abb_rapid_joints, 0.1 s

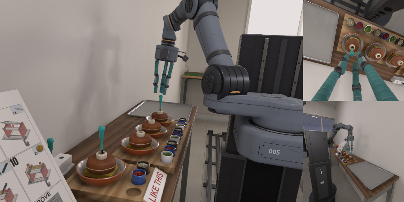R joints 88 58 30 77 -19 86 -145, -256 -413 180, 4 -9 -99, 46 89 -6, 32. Torso joints 748. Base. Camera 738 -190 359, -94 -25 -22, -27 96 5
MoveAbsJ [87.6,58.0,29.5,77.4,-18.9,85.8,-145.0], vmax, fine, tool0;
g_MoveTo 31.7;
Set_torso [748.1];
Set_base [0.0,0.0,0.0];

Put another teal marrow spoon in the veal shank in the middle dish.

MoveAbsJ [83.3,58.5,26.5,80.1,-19.1,85.9,-141.3], vmax, fine, tool0;
